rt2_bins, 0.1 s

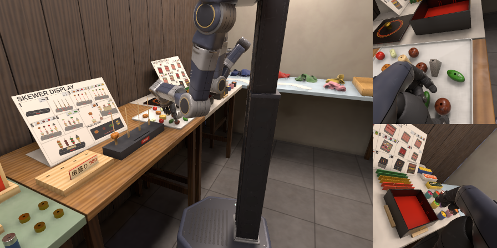R 41 -560 253, 15 -31 -94, 40 -85 34, 96, tips 15 -12 123, 21 106 124, 4 106 125, -13 107 122, -28 104 102. L 294 -169 43, -30 -7 -95, -22 98 0, 26, tips 15 -18 124, 15 -76 125, 7 -43 74, -10 -41 66, -21 -39 59. Base. Camera 40 967 497, 16 -91 -39, -99 -17 -1

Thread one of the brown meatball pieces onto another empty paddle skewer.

0 128 128 128 128 128 128 0 128 128 128 128 128 128 128 128 128 128 128 128 128 128 128 128 128 124 128 128 128 195 128 125 128 128 131 128 128 128 128 128 128 128 128 128 128 128 128 128
